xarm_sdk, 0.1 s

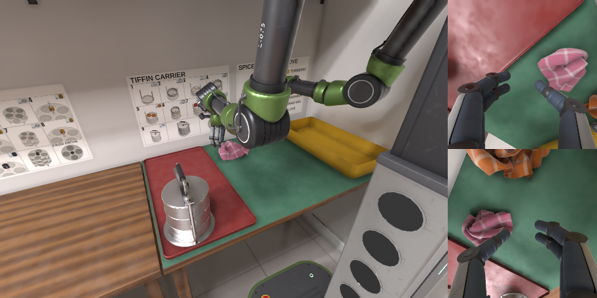R 571 -44 136, 0 0 -100, -70 -71 0, 40, tips 0 -29 145, 12 28 147, -12 28 147. L 536 172 136, 0 0 -100, 71 -71 0, 40, tips 0 29 146, 12 -28 147, -12 -28 146. Base. Camera -228 466 570, 80 -33 -50, -40 -92 -4
right.set_servo_cartesian([571.4, -44.2, 136.0, 180.0, -0.3, -44.8])
right.set_gripper_position(270)
right.move_thumb(0.0, -28.7, 145.1)
right.move_index(11.5, 28.4, 146.6)
right.move_middle(-11.5, 28.4, 146.6)
left.set_servo_cartesian([536.3, 171.8, 136.1, -179.9, 0.3, 44.9])
left.set_gripper_position(266)
left.move_thumb(0.0, 29.0, 145.7)
left.move_index(11.5, -27.6, 146.7)
left.move_middle(-11.5, -27.6, 146.3)
base.move(0.0, 0.0, 0.0)

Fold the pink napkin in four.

right.set_servo_cartesian([571.4, -44.1, 109.2, 180.0, -0.3, -44.8])
right.set_gripper_position(271)
right.move_thumb(0.0, -29.0, 145.2)
right.move_index(11.5, 28.4, 146.1)
right.move_middle(-11.5, 28.5, 146.1)
left.set_servo_cartesian([536.3, 171.9, 108.3, -179.9, 0.3, 44.9])
left.move_thumb(0.0, 28.9, 144.9)
left.move_index(11.5, -27.7, 146.7)
left.move_middle(-11.5, -27.4, 146.4)
